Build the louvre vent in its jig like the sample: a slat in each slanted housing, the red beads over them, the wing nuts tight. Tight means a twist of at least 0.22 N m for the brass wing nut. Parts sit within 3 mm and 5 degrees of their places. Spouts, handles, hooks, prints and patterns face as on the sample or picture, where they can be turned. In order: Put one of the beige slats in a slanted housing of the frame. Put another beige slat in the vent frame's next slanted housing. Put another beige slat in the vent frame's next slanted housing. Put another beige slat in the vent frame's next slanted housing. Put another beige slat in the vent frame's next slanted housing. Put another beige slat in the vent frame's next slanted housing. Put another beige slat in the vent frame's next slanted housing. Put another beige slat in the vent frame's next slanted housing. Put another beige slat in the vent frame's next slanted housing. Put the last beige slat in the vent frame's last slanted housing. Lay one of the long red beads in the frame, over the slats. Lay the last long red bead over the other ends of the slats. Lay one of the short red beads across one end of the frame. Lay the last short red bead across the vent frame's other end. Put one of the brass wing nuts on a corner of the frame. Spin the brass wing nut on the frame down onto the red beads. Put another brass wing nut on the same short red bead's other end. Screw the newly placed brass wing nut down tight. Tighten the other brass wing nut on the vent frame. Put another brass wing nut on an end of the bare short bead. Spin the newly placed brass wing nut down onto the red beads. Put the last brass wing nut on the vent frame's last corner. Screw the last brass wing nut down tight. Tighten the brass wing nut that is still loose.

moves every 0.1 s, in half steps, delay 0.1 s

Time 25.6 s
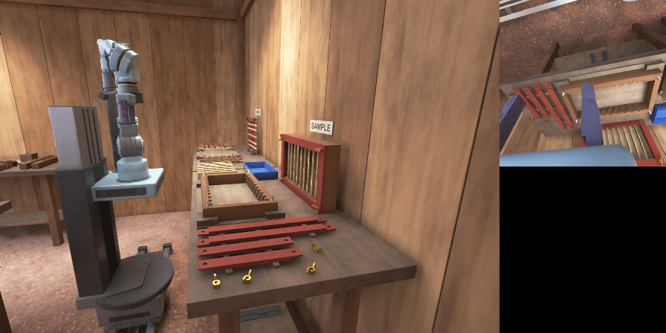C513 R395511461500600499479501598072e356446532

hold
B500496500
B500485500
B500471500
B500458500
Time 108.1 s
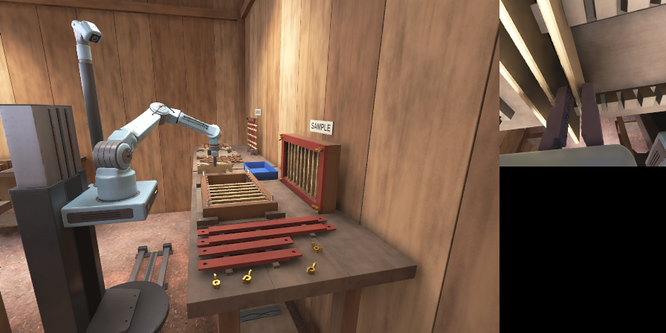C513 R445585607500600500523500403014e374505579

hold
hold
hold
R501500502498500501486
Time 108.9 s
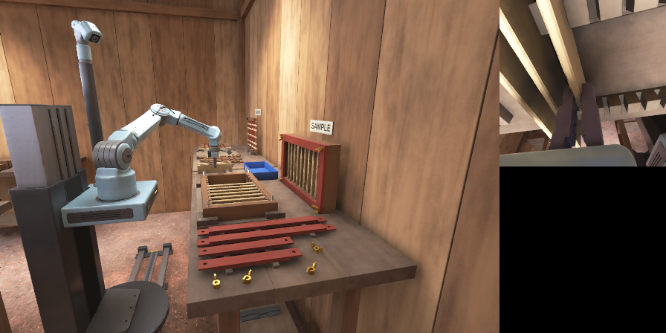C513 R445587608500600499523499403006e374507579

R500488500
R500472500
R500446500
R499424498
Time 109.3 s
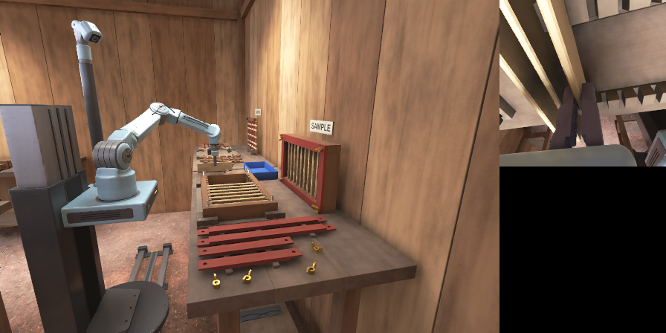C513 R445583608500600499523499403006e374505579

R500412494502500499500
R505418484503500501500
R515442452510500503500
R526472423514500504500
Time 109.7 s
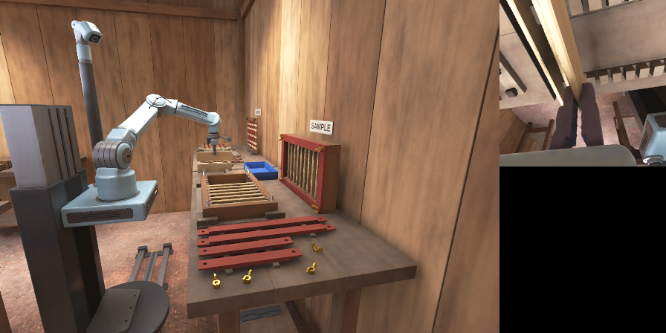C513 R446565605500600501523501403006e373495573

R531490407516500505500
R531500405518500504500
R530502403518502504500
R530502403516502505500
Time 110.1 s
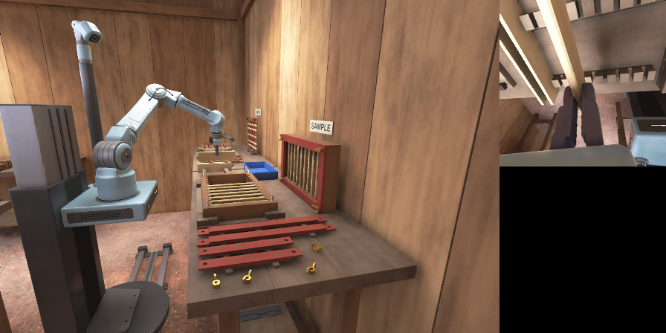C513 R453563585496599515523515404006e379483564

R533504404516500503500
R533502404518500502500
R530502403518500504500
R530502403518500504500
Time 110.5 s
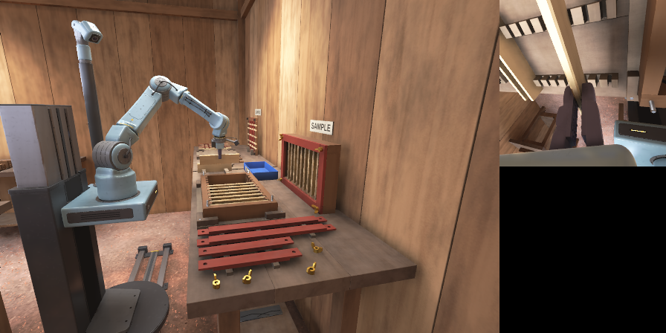C513 R459564564494596528522528407006e390474553

R531502405518500504500
R533500404518500504500
R533502404516500505500
R532502402516500505500
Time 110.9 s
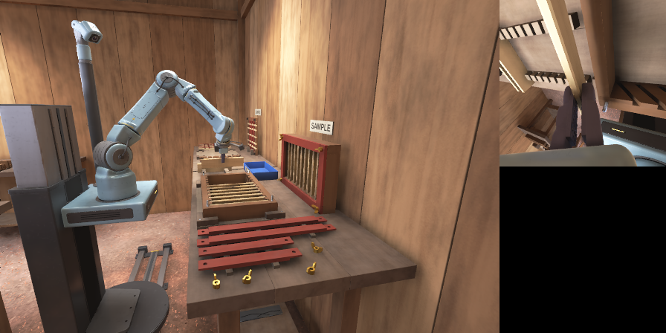C513 R466564543491591541521542412006e404470539

R532500402518500504500
R533500404518500504500
R531502407518500504500
R531504407518500504500
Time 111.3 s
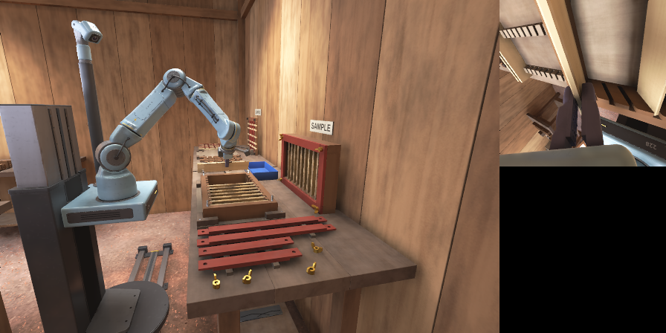C513 R473564521488584553519554418006e419471524

R526514417516500505500
R522526433514500504500
R514530466
R506528492503500501500
